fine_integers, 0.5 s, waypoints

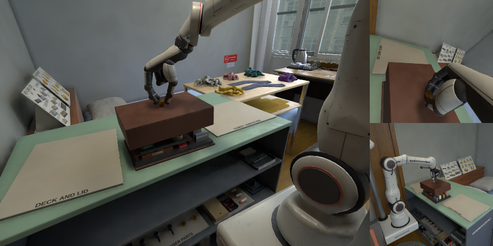R 568 163 195, 5 3 -100, 70 71 6, 17, tips 21 47 176, 34 86 178, 8 85 177, -14 60 80, -31 59 73. Base. Camera -72 372 419, 81 -38 -44, -44 -90 -5
56827,16338,19550,11827,28704,749,1685,2069,4744,17601,3396,8647,17837,834,8470,17745,-1406,6033,7984,-3094,5900,7256,0,0,0

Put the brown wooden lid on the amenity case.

56536,15651,18769,11848,28776,570,228,2298,6701,16974,3195,7564,17505,809,7666,17391,-1425,6073,7956,-3036,5895,7255,-2,6,0
